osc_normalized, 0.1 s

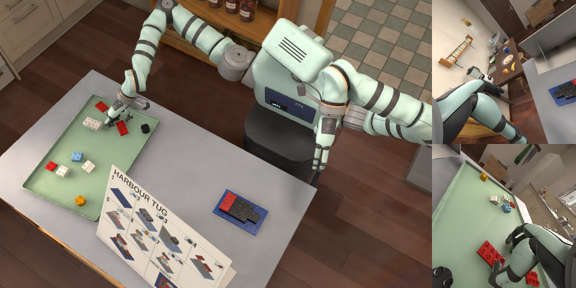R 452 -515 36, 0 0 -100, 85 -53 0, 26, tips 13 13 91, 13 66 91, 5 36 62. L 382 158 334, 0 0 -100, -91 -42 0, 81, tips 13 10 103, 18 -89 104, 3 -90 105. Base. Camera 945 186 1199, -44 -26 -86, -51 86 0

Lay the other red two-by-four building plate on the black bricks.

[-0.001, -0.001, -0.022, -0.005, -0.002, -0.007, 0.36, 0.000, 0.000, 0.000, 0.000, 0.000, 0.000, 0.000, 0.000, 0.000, 0.000, 0.000, 0.000, 0.000, 0.000, 0.000, -1.00, 0.000, 0.000, 0.000, 0.000, 0.000, 0.000, 0.000, 0.000, 0.000, 0.000, 0.000, 0.000]
